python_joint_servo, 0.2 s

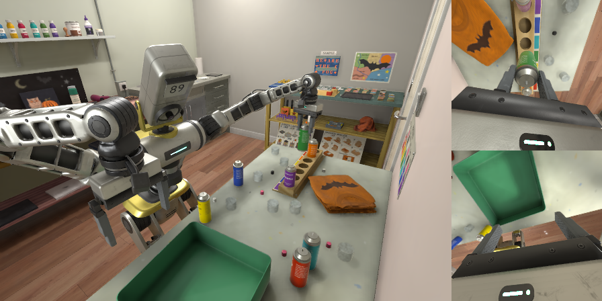R joints -10 134 33 101 -44 96 -150, 358 -298 312, 0 0 -100, 0 -100 0, 110. L joints 141 77 -117 83 -81 114 -96, 373 504 243, 0 -1 -100, -98 20 -1, 44. Torso joints 316. Base. Camera 718 -447 632, -58 68 -45, 77 64 -4
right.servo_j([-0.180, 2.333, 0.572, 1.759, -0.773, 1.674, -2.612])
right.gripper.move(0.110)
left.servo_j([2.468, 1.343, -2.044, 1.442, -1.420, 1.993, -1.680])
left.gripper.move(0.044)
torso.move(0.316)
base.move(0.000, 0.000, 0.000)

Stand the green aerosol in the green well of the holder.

right.servo_j([-0.179, 2.334, 0.572, 1.756, -0.772, 1.676, -2.613])
left.servo_j([2.459, 1.392, -2.127, 1.414, -1.473, 1.906, -1.770])
left.gripper.move(0.028)
torso.move(0.315)
